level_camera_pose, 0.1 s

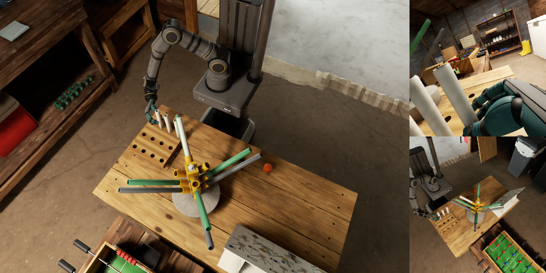R -267 1096 734, 66 39 -64, -70 0 -72, 15, tips 9 24 106, 19 52 105, 3 52 107. Base. Camera 1918, -3 87 50, 100 3 0
R433774433566539436430500428015t500500500i500500500m500500500 B500500500

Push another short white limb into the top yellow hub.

R433769433566539436430500428000t504525493i498486494m501491496
